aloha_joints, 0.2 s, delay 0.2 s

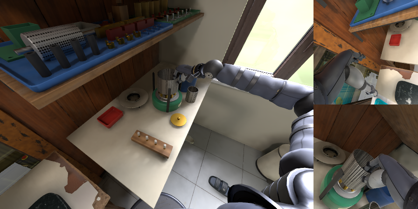R joints 81 64 -82 102 64 -35 26, 636 -256 219, 34 15 -93, 85 37 37, 0, tips 15 40 124, 24 53 125, 7 54 125, -10 40 60, -21 40 54. L joints 125 94 -63 124 105 -111 33, 300 399 432, 0 0 -100, -100 0 0, 96, tips 15 12 123, 21 -106 124, 4 -106 125, -13 -107 122, -28 -104 102. Torso joints 678. Base. Head -13 46. Camera 129 -19 591, 68 -16 -72, -23 -97 0
[2.179, 1.635, -1.095, 2.165, 1.830, -1.929, 0.578, 1.00, 0.015, 0.012, 0.123, 0.021, -0.106, 0.124, 0.004, -0.106, 0.125, -0.013, -0.107, 0.122, -0.028, -0.104, 0.102, 1.416, 1.117, -1.425, 1.788, 1.123, -0.616, 0.452, 0.00, 0.015, 0.040, 0.124, 0.024, 0.053, 0.125, 0.007, 0.054, 0.125, -0.010, 0.040, 0.060, -0.021, 0.040, 0.054, 0.678, 0.000, 0.000, 0.000, -0.235, 0.798]

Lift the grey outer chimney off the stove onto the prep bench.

[2.179, 1.636, -1.095, 2.164, 1.829, -1.929, 0.576, 1.00, 0.015, 0.012, 0.123, 0.021, -0.106, 0.124, 0.004, -0.106, 0.125, -0.013, -0.107, 0.122, -0.028, -0.104, 0.102, 1.500, 1.091, -1.374, 1.793, 1.269, -0.710, 0.349, 0.00, 0.018, 0.060, 0.115, 0.021, 0.042, 0.121, 0.006, 0.045, 0.120, -0.010, 0.041, 0.057, -0.021, 0.041, 0.053, 0.678, 0.000, 0.000, 0.000, -0.233, 0.798]
